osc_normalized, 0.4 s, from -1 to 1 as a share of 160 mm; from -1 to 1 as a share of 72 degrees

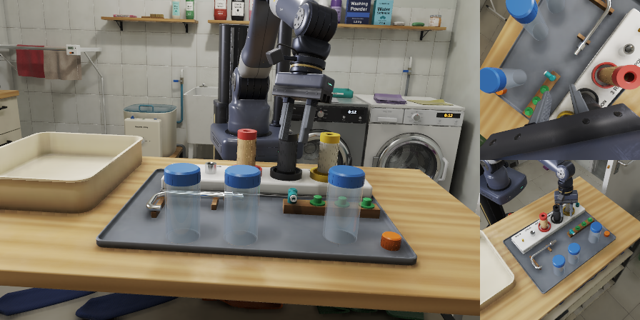R 646 -56 149, 18 -20 -96, -80 -60 -3, 36. Camera 1370 -334 318, -93 22 -28, 22 98 3

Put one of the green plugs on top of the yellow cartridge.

[0.286, 0.215, -0.368, 0.138, 0.114, -0.072, 0.40]
